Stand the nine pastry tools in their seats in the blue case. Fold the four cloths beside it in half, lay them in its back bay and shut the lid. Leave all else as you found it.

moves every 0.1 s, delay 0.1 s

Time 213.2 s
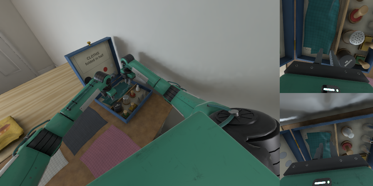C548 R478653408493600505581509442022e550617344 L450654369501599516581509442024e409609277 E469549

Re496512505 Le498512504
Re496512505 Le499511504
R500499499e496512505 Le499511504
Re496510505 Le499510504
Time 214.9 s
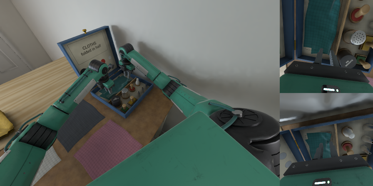C548 R477638409494600504581507442022e548609348 L447638370501599514581508442024e408601280 E469549

R491502513499501498503e488480510 L483502508496500501500
R491502515499501498500 L482502508496501501500
R491502515499500498500 L481502508496501500503
R490502514499500498500 L481502509496500500500
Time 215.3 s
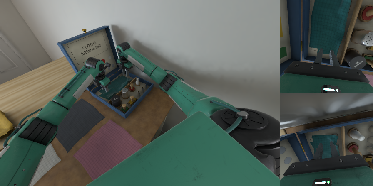C548 R473640415497600503581504441025e544603351 L441639374500600509581505441024e409597282 E469549

R491502513499500498500 L482503509496500501500
R492504512499500498500 L484504508496500501500
R493506510499501498500 L486506506496500500500
R495508507 L489508504
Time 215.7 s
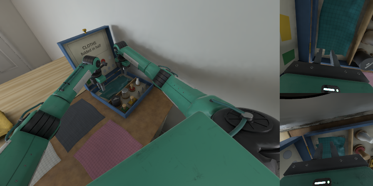C548 R469642422500600500580500441025e532595353 L433642379500600501581500441027e414591287 E469549

R497509504 L492509502
R499509501 L496509501500500501500
R499506500 L499507500
R500503499 L500504499
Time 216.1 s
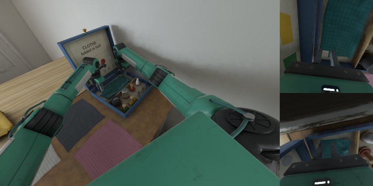C548 R469646424501600500580499440025e529594352 L431646380499600500581500441027e417590287 E469549

L499501498
hold
hold
R500502498 L499502498
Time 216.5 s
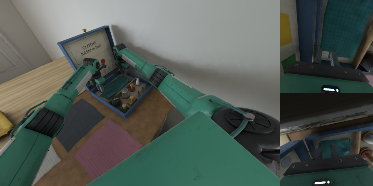C548 R469647424501600500580500441025e529595352 L430647380499600500581501441027e417590287 E469549

R500505497 L498505499500500500497
R499506497 L498506499
R499505498 L498505499
R500503498 L498503499
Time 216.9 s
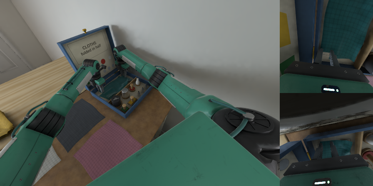C548 R468649423501600500580500441025e529595352 L430649380499600500581500441024e417591287 E469549

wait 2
R500498498
L500499498
R500500498 L500500498
R500502498 L500502498
